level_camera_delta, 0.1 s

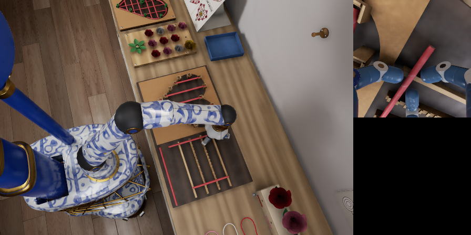R 214 1068 309, -1 100 0, 30 0 -95, 26, tips 0 -21 133, 18 10 133, -18 10 133. Base. Camera 1092, 5 94 34, 100 -6 0

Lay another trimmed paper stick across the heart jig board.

R500500500500500500493t500506500i496498500m504497500
